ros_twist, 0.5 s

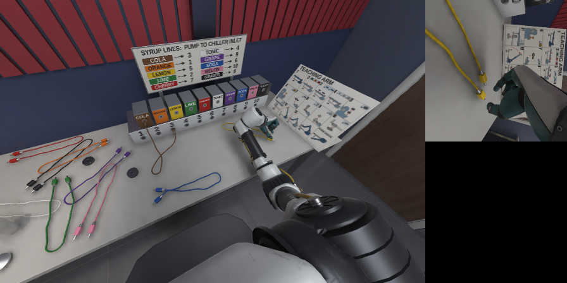R 416 -551 46, -49 -42 -76, 66 -75 0, 16, tips 15 25 125, 15 69 126, 7 44 75, -10 40 66, -21 39 60. Base. Head -25 48. Camera 78 -38 600, 58 -28 -76, -42 -91 1

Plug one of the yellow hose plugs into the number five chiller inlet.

twist: {linear: {x: 0.002, y: 0.001, z: -0.019}, angular: {x: 0.00, y: 0.00, z: 0.00}}
gripper: {position: 0.016}
thumb: {thumb_x: 0.000, thumb_y: 0.000, thumb_z: 0.000}
index: {index_x: 0.000, index_y: 0.000, index_z: 0.000}
middle: {middle_x: 0.000, middle_y: 0.000, middle_z: 0.000}
ring: {ring_x: 0.000, ring_y: 0.000, ring_z: 0.000}
little: {little_x: 0.000, little_y: 0.000, little_z: 0.000}
cmd_vel: {linear: {x: 0.000, y: 0.000}, angular: {z: 0.000}}
head: {pan: 0.00, tilt: 0.00}
